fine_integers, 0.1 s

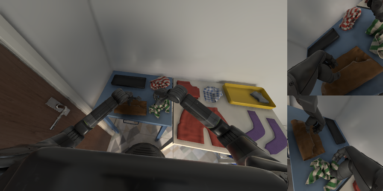R 429 -64 903, 0 0 -100, 82 57 0, 29, tips 15 25 124, 23 69 125, 6 69 125, -10 40 66, -21 39 60. L 433 142 842, -9 0 -100, -99 4 9, 20, tips 15 -29 125, 21 -63 125, 4 -64 126, -13 -64 122, -28 -66 109. Base. Head 5 55. Camera 63 6 1476, 57 5 -82, 9 -100 0
42865,-6410,90282,14513,27835,-52,2860,1503,2499,12429,2339,6856,12533,641,6863,12504,-1020,4015,6635,-2126,3928,5989,43285,14182,84194,21273,-22213,-985,1974,1475,-2893,12459,2105,-6331,12537,432,-6404,12562,-1267,-6434,12170,-2765,-6579,10942,0,0,0,874,9576

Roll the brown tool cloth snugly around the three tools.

42843,-6402,90292,14514,27837,-52,2868,1486,2475,12416,2350,6842,12545,593,6916,12506,-1029,4040,6550,-2093,3932,6004,44063,14252,83896,21413,-22164,-906,1207,1575,-3393,12259,2105,-5731,12437,432,-5904,12462,-1269,-6274,12172,-2761,-6374,10939,8,-4,-1,873,9573
